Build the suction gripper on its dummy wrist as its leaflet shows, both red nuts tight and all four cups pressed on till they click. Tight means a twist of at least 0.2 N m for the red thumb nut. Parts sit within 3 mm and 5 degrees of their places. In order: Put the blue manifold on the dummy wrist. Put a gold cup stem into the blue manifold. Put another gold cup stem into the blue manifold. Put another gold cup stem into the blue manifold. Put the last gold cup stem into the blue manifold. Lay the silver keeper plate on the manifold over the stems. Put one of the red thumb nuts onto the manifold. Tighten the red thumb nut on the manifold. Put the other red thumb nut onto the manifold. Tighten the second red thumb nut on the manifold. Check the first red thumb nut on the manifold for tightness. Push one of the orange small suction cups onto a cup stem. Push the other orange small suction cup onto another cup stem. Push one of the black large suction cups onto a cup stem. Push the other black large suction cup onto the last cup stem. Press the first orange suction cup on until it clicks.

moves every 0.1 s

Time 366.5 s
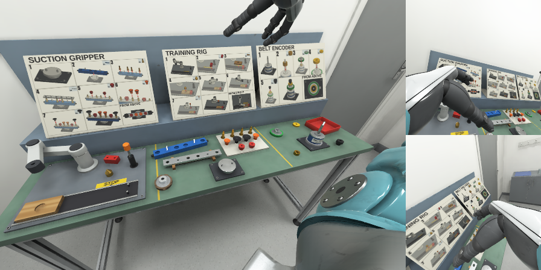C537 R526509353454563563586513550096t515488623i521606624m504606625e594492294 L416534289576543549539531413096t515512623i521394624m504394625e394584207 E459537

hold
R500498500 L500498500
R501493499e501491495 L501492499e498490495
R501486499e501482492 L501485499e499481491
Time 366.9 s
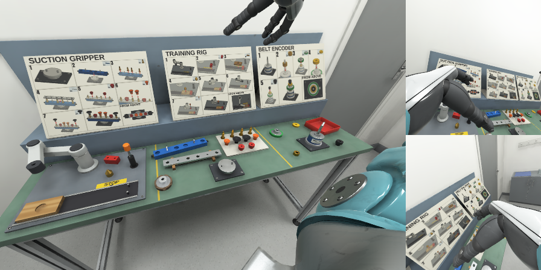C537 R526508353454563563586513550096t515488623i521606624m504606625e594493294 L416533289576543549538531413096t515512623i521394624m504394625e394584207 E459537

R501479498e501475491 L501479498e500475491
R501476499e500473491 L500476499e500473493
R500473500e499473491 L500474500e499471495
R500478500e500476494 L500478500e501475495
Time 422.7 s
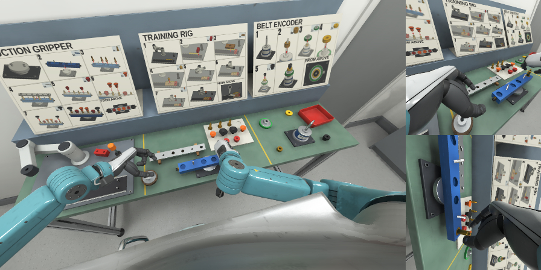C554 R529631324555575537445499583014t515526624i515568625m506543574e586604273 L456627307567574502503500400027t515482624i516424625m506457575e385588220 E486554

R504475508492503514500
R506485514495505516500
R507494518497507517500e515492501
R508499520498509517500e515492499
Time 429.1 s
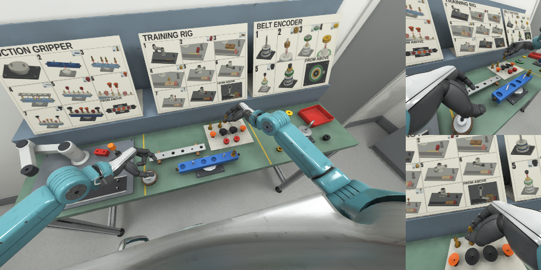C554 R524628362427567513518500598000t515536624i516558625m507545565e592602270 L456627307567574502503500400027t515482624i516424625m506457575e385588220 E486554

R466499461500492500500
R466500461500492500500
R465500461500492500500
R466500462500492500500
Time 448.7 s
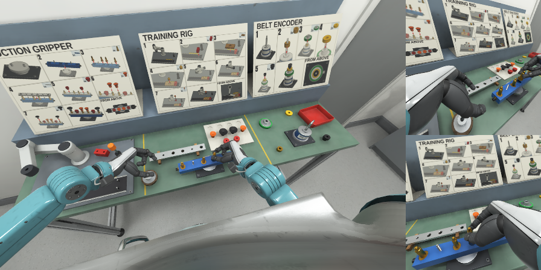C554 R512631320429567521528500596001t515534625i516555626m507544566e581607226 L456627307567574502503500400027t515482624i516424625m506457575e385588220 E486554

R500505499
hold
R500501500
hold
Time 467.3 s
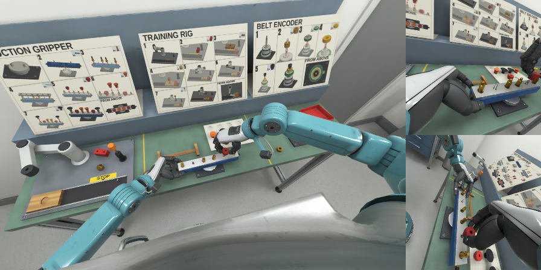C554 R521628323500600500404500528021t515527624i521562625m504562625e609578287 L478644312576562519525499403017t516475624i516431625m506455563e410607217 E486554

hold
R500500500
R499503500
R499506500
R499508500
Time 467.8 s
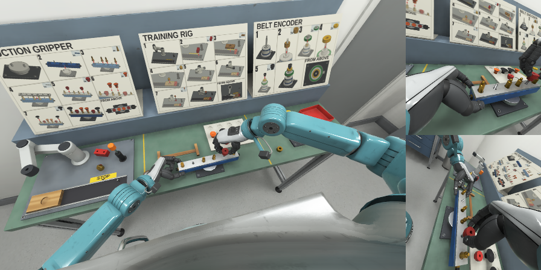C554 R521630323500600500404500528021t515526624i521562625m505562625e609578287 L478644312576562519525499403017t517475624i517431625m506455563e410607217 E486554

R500509500
R500507500
R500505500
R500503500
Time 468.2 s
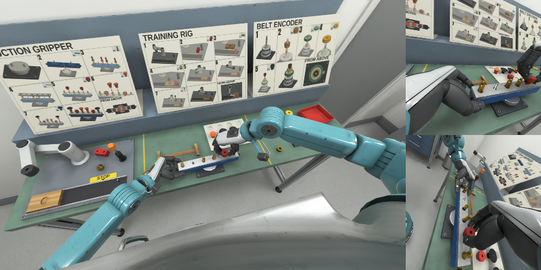C554 R521633323500600500404500528021t515526624i521562625m505562625e608579286 L478644312576562519525499403017t517475624i517431625m506455563e410607217 E486554

R500502500t502510498i499495499
hold
hold
R500501500500511500500t501511497i500494498m500496498
R500501500500524499500t501512497
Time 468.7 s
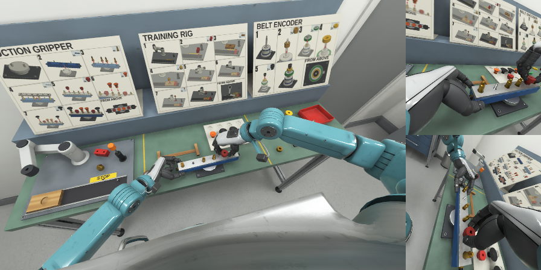C554 R521633323500600500406500534021t515527624i521562625m505562625e609580285 L478644312576562519525499403017t517475624i517431625m506455563e410607217 E486554

R500501500500537499500
R500501501500548500500
R501501501501554501500t502511498
R501501501501554500500
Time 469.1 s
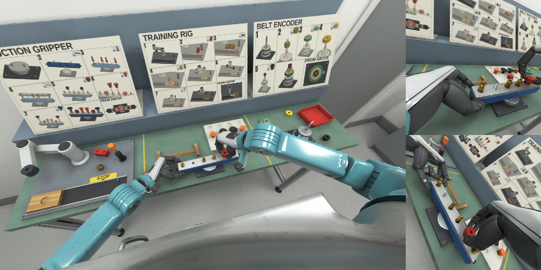C554 R521633323500600500446500584021t514527624i521562625m504562625e602592277 L478644312576562519525500403017t517475624i517431625m506455563e410607217 E486554

R501500501500550500500e457536485
R501500500500542500500
R501501500501525499500
hold
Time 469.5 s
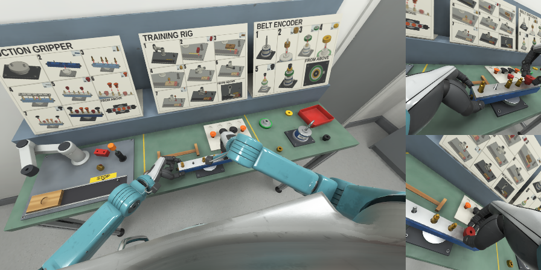C554 R521633323499600500501500600021t515527624i521562625m504562625e587604272 L479644312576562519525499403017t517475624i517431625m506455563e410607217 E486554

Rt502507499i499496499m500497499
Ri499495499
R500500499500499500500t501506499i499496499
R500501499500491500500t500502500i500498500m500499500
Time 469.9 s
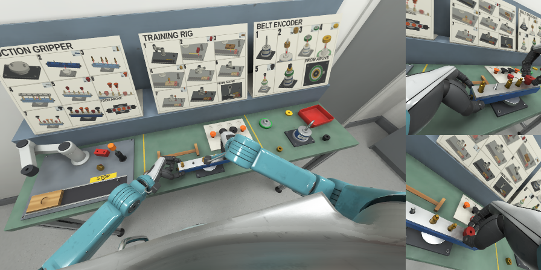C554 R521633323500600500502500600021t515527625i521563625m504562625e587604272 L478644312576562519525500403017t517475624i517431625m506455563e410607217 E486554

R500501500500481500500t499500500i501500500m500501500
R500501499500466500500t499499500i501501500
R500501499500454500500t499498500i500502500m500502500
R500500499499448500500t500498500i500502500m500503500
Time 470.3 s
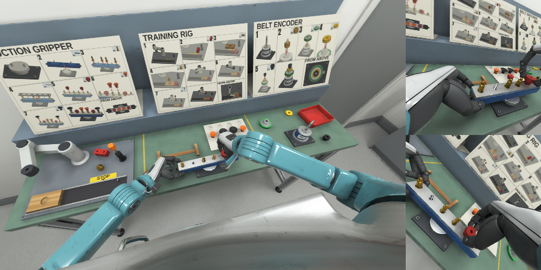C554 R521634323501600501456500590024t515525625i522565626m504564625e600595275 L478644312576562519525500403017t517474624i517431625m506455563e410607217 E486554

R500499499499447501500t500497500i500503500m500504500
R501498499499448501500t500498499i500502499
R501498500500449501500t500499500i500502500m500503500e511464529
R500499501500450501500t500501500i500502500e501464535
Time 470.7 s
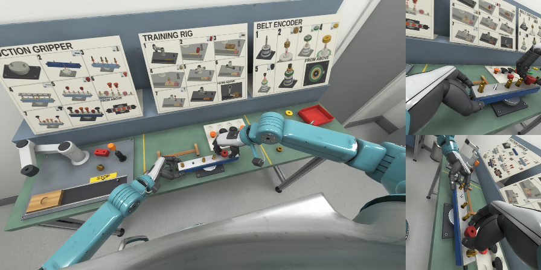C554 R521634322501600500406501534030t515523624i522567625m504568625e609579286 L478644312576562519525500403017t517474624i517430625m506455563e410607217 E486554

R501499502499450501500t500501500e491473534
R501498502499449501500
R500499501499448501500
R499499500499447500500
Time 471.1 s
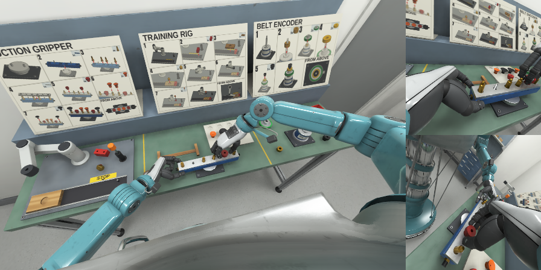C554 R522634323500600501408501460030t515524624i522569625m504569625e602573299 L478644312576562519525500403017t517474624i517430625m506455563e410607217 E486554

R499499500500447500500
R498499499500447500500
R499499500500447500500m500501500e456494526
R499499500500446499500
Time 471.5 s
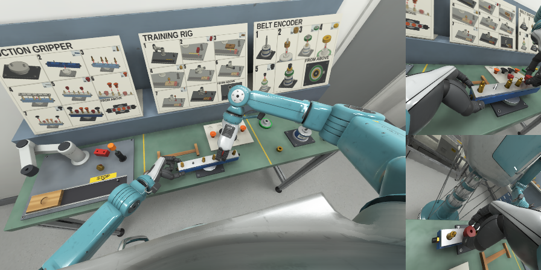C554 R521633323499600500463500407030t515524624i522569625m504569625e585573309 L478644312576562519525499403017t517474624i517431625m506455563e410607217 E486554

R499499501500447499500
R499499500500451499500e464491514
R500499500500457499500e472484514
R500500500501472499500
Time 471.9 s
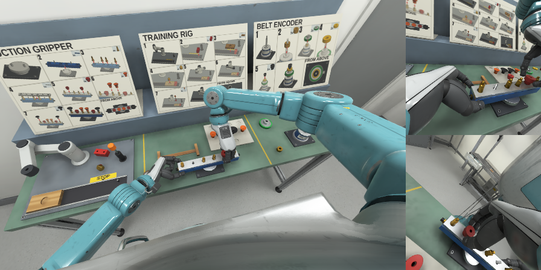C554 R521633323499600500534500406031t515524624i522569625m504569625e570568316 L478644312576562519525500403017t517474624i517431625m506455563e410607217 E486554

hold
hold
hold
Rt500502500i500498500m500499500
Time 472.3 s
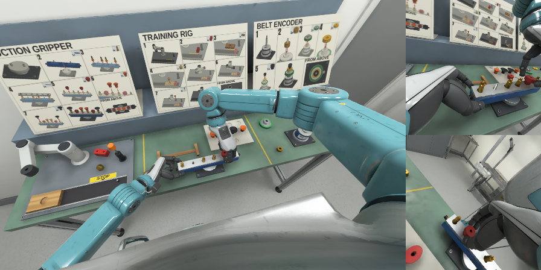C554 R521633323500600500543500410031t515524624i522569625m504569625e569568316 L478644312576562519525499403017t517475624i517431625m506455563e410607217 E486554

R500500500500501500500t500505500i500495500m500495500
R500500500500502500500t500505500
R501500500500504500500t500505500m500495500
R501500500500512500500t501507498i499495498m500500499
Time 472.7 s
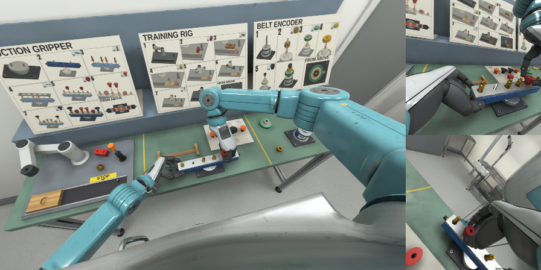C554 R521633323500600501538501407023t515527625i522566626m504564625e569568316 L478644312576562519525499403017t517475624i517431625m506455563e410607217 E486554

R500500500500521500500t502516495i499490496m500498498
R500500500500535500500t503520493i499487496m500496498
R501500499500546500500i499487496e532502490
R501499499500551501500t503520493i499485495
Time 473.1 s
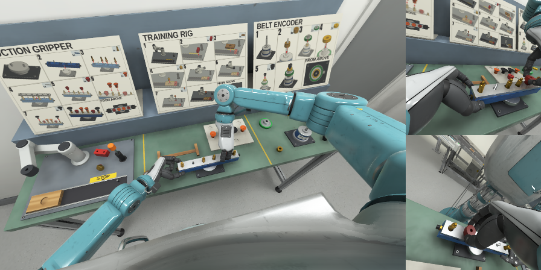C554 R521634323501600501482501402020t514530624i521565625m504564624e578569313 L478644312576562519525499403017t517474624i517430625m506455563e410607217 E486554

R500499499500551501500
R500500499500551501500t503519494
R500500499500552501500t504518494i499486496e542497478
R500500499500552501500
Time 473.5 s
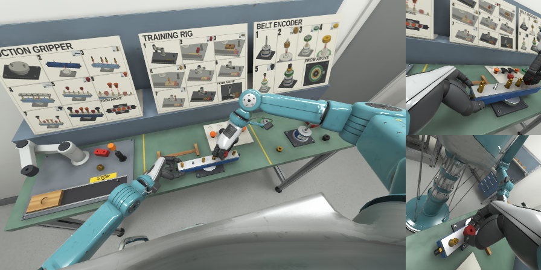C554 R521634323501600501419501442020t514530624i522565625m504564624e595570305 L478644312576562519525499403017t517474624i517430625m506455563e410607217 E486554

R500500499500551501500t504516495i499488496m500498499
R500500499500550501500t503515495
R500500499500548500500t503514496i499490497e523508474
R499500498500547500500t503513496e515524468
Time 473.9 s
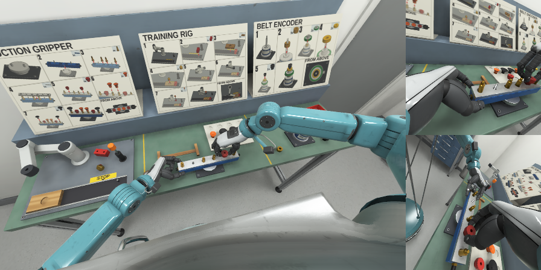C554 R522633323501600500401501511020t514530624i521565625m504564624e608569295 L478644312576562519525499403017t517474624i517430625m506455563e410607217 E486554

R499500499500548501500t504515496i499489497e507532466
R499500499500550500500
R499500500500552500500
R499500500501553500500
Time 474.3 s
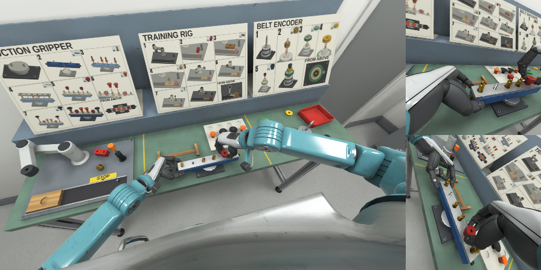C554 R521633323500600499435501576020t514530624i521565625m504564624e608582283 L478644312576562519525499403017t517474624i517430625m506455563e410607217 E486554

R499500500501553500500
R499500500501549500500
R500500500501544499500t504514496
R500500500500530499500
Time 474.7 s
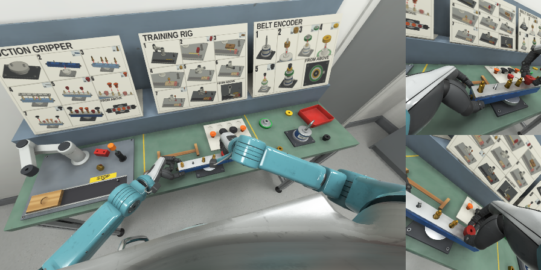C554 R521633323499600500496500600020t514530624i521565625m504564624e593599276 L478644312576562519525499403017t517474624i517430625m506455563e410607217 E486554

R500500500500513499500
R500500500
hold
Rt504512496i499491497m500498499
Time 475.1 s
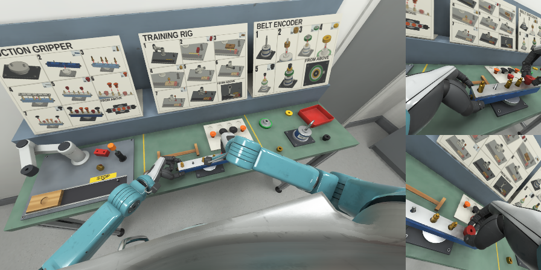C554 R521633323499600500502500600020t514530624i521565625m504564624e589601276 L478644312576562519525499403017t517474624i517430625m506455563e410607217 E486554

R500500500500494499500t502505499i500496499m500499500
R500500500500485499500t500499500i500501500m500501500
R500500500500471500500
R500500499499457500500t499499500i500502500m500502500
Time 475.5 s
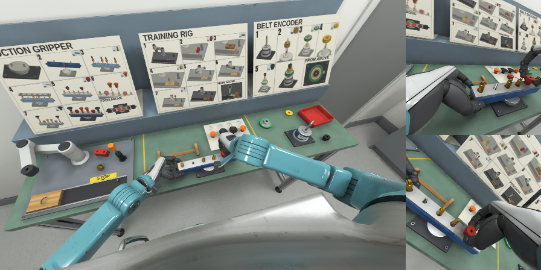C554 R521634323500600500471500596023t515528624i521566625m504565624e596597277 L478644312576562519525500403017t517474624i517430625m506455563e410607217 E486554

R501500500499449500500t499498500i500502500m500503500
R501500500500447500500i500502500
R501500500499448501500t500498500
R501500500499449501500t500498500i500501500e511461527
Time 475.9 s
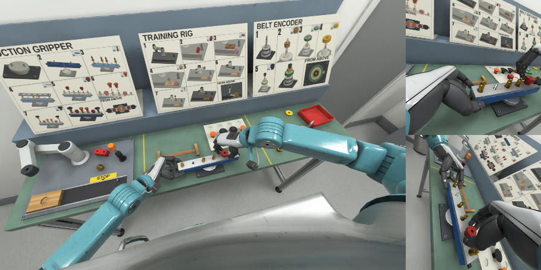C554 R521634322501600500412501548028t514526624i521569625m504568624e609580284 L478644312576562520525500403017t517474624i517430625m506455563e410607217 E486554

R501499501499451501500m500501501e502464531
R502499502500454501500t501499500e493474529
R501500502500455501500
R500500501499452500500
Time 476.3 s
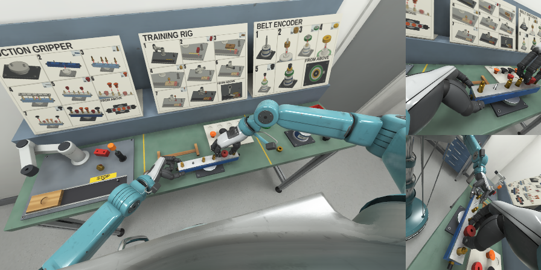C554 R522634323500600501402500480029t515525624i521569625m504569625e607570296 L478644312576562520525500403017t517474624i517430625m506455563e410607217 E486554

R499499500499449500500
R499499500499447500500
R500500500500447499500m501501500
R500500499500447499500
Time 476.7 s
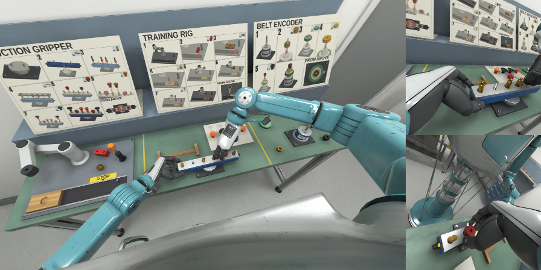C554 R521633323499600501444500417029t515525624i521569625m504569625e592572306 L478644312576562519525499403017t517474624i517430625m506455563e410607217 E486554

R500500500500447499500m500501500
R499500500500447499500e457494519
R500500500500448498500
R500500501501453498500
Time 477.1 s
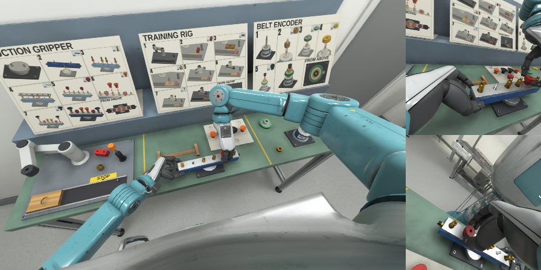C554 R521634323499600500518500402030t515525624i521569625m504569625e575571314 L478644312576562519525499403017t517474624i517430625m506455563e410607217 E486554

R500500500501462499500e476488511
R500500500500479499500
hold
R501500500
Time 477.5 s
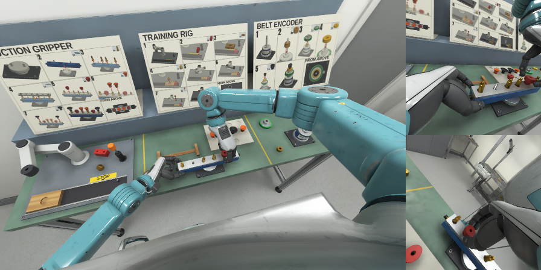C554 R521633323500600500543500410030t515525624i521569625m504569625e568567317 L478644312576562519525499403017t517474624i517430625m506455563e410607217 E486554

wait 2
Ri500499500m500499500
R501500500501501500500t500504500i500495500m500495500
R501500500501502500500
R500500500500504500500i500496500m500495500
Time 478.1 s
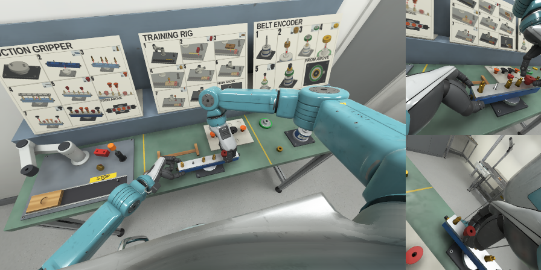C554 R522633323500600501542501409024t515527624i521566626m504566625e569567317 L478644312576562519525499403017t517474624i517430625m506455563e410607217 E486554

R500500499499512500500t500503499i499497499m500499499
R500500500500522500500t501513496i499491497m500497498
R500501500500535500500t502522493i499485495m500494498e522501494
R500500500500545501500
